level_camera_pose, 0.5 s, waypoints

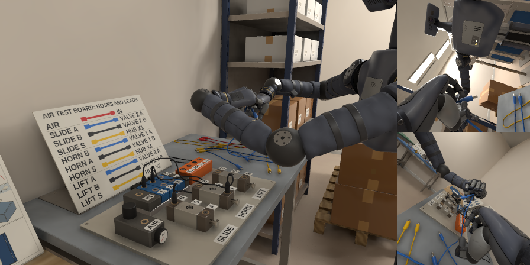R 218 252 1109, -32 88 -35, -46 -47 -75, 14, tips 17 26 106, 17 68 108, 7 44 74, -10 40 66, -21 39 59. L 195 192 1004, 48 56 67, -81 58 10, 1, tips 17 -34 107, 19 -55 109, 6 -45 62, -10 -43 56, -22 -42 51. Base. Camera 1251, 0 25 97, 100 0 0
R555563527468588465454453425014t500500500i500500500m500500500r500500500l500500500 L549548501548556567419558510001t500500500i500500500m500500500r500500500l500500500 B500500500

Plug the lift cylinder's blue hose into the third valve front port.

R557568537494600496416493446014r500500499l500501499 L549548501548556567419558510000t502485492i503514491m500500501r500501500
